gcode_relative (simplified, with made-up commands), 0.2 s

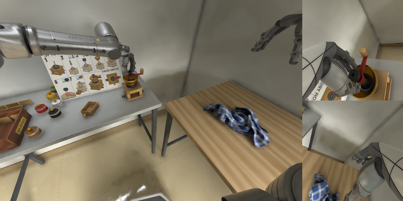R 441 -497 353, 0 0 -100, 100 0 0, 104, tips 9 -10 133, 25 112 135, 7 113 135, -11 113 131. L 749 -1 176, -1 0 -100, -86 51 0, 35, tips 14 -25 134, 26 -77 135, 7 -76 135, -11 -43 71. Base. Camera 136 -17 491, 72 -13 -68, -18 -98 0

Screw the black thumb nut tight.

T1 G91 G1 X0.4 Y0.1 Z-0.1
T2 G91 G1 X0.1 Y0.9 Z0.0 A0.5 B0.3 C20.6 S35.6
